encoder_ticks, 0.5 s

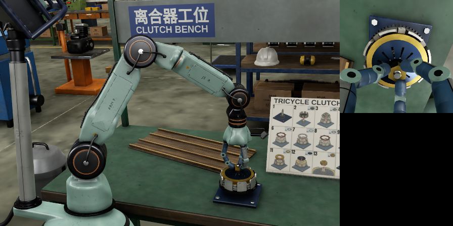R joints 62 21 100 12 55 132, 220 -429 121, 0 1 -100, -93 35 0, 22, tips 0 -19 146, 20 4 146, -10 14 145. Torso joints 205. Base. Camera -990 -679 772, 87 35 -34, 35 -93 -7
2757,2293,3184,2179,2670,3551,22,0,-19,146,20,4,146,-10,14,145,205,0,0,2048

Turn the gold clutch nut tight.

2757,2294,3180,2178,2673,3720,11,0,6,132,-18,-1,124,8,-15,124,205,0,0,2047
